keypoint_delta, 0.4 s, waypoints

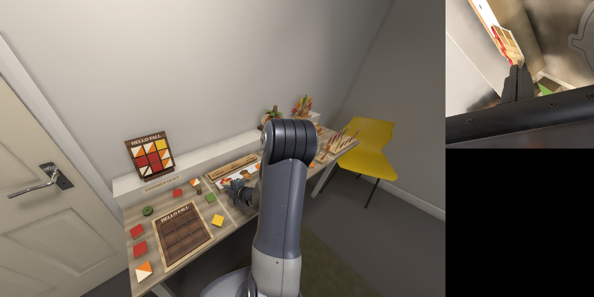R 21 612 496, -54 50 68, 15 85 -50, 0. Base. Camera 664, 0 59 81, 100 0 0

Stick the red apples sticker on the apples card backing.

R507477506492501491488493494 B500500500
